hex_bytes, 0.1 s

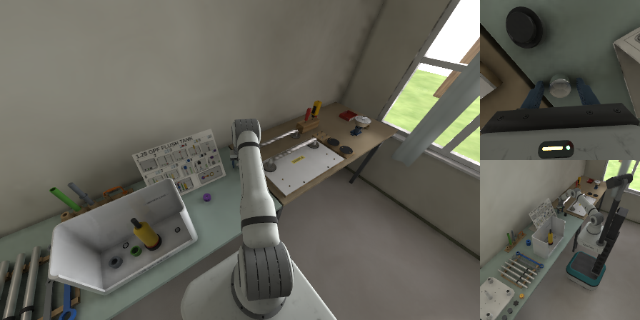R -6 834 784, 0 100 0, -100 0 -9, 60. Base. Head -32 45. Camera 848, 0 71 71, 100 0 0

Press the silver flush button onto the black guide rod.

800800800800800800D1E800800800800800
